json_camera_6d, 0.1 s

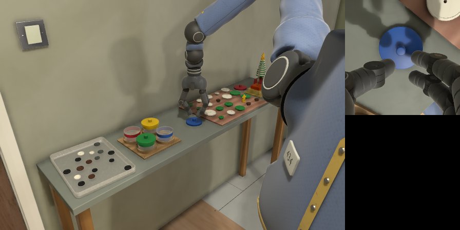R 100 -16 1274, 4 90 44, 96 9 -25, 19, tips 0 -21 176, 15 21 178, -15 20 178. Base. Camera 612, -3 -90 -44
{"arm": {"position": [0.100, -0.016, 1.274], "rotation": [0.264, -0.433, 0.862, 0.964, 0.085, -0.253], "gripper": 0.019, "thumb": [0.000, -0.021, 0.176], "index": [0.015, 0.021, 0.178], "middle": [-0.015, 0.020, 0.178]}, "base": [0.000, 0.000, 0.000]}

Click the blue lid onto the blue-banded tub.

{"arm": {"position": [0.098, -0.009, 1.283], "rotation": [0.264, -0.433, 0.862, 0.964, 0.085, -0.253], "gripper": 0.019, "thumb": [0.000, -0.021, 0.176], "index": [0.015, 0.020, 0.178], "middle": [-0.015, 0.020, 0.178]}, "base": [0.000, 0.000, 0.000]}
